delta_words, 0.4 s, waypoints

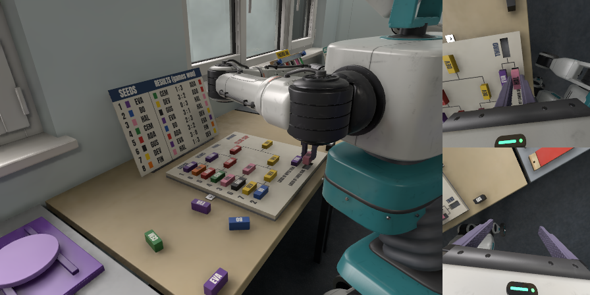R 585 314 991, 0 100 0, 95 0 30, 128. L 274 432 827, 0 100 0, 81 0 -59, 20. Base. Camera 488, -2 43 90, 100 4 0

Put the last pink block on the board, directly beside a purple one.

R right 0 L left 1 down 19 tipaway 0 close 20 B500500500
